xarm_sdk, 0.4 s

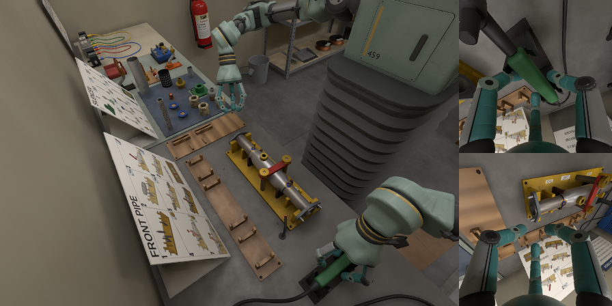R 434 -311 166, 22 46 -86, 53 68 50, 35, tips 0 -26 147, 22 13 146, -23 13 147. L 510 254 97, 26 2 -97, 4 100 3, 44, tips 0 30 146, 27 -16 147, -25 -15 146. Base. Camera 764 255 687, -30 -57 -76, -84 53 -7
right.set_servo_cartesian([433.9, -311.1, 166.3, 149.7, -5.1, 145.3])
right.set_gripper_position(212)
right.move_thumb(0.0, -25.7, 147.0)
right.move_index(22.2, 12.5, 146.4)
right.move_middle(-22.6, 12.8, 147.0)
left.set_servo_cartesian([510.3, 254.1, 97.0, 178.4, 14.8, 177.5])
left.set_gripper_position(265)
left.move_thumb(0.0, 29.9, 146.2)
left.move_index(26.5, -15.9, 147.0)
left.move_middle(-25.4, -15.0, 146.0)
base.move(0.0, 0.0, 0.0)

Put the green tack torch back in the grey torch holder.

right.set_servo_cartesian([434.0, -311.1, 166.3, 149.7, -5.1, 145.3])
right.set_gripper_position(479)
right.move_thumb(0.0, -48.4, 147.1)
right.move_index(41.7, 24.0, 146.9)
right.move_middle(-41.1, 24.3, 147.0)
left.set_servo_cartesian([500.9, 254.2, 130.1, 178.7, 15.8, 177.6])
left.set_gripper_position(299)
left.move_thumb(0.0, 34.9, 146.2)
left.move_index(31.7, -15.8, 146.2)
left.move_middle(-30.4, -17.0, 146.0)
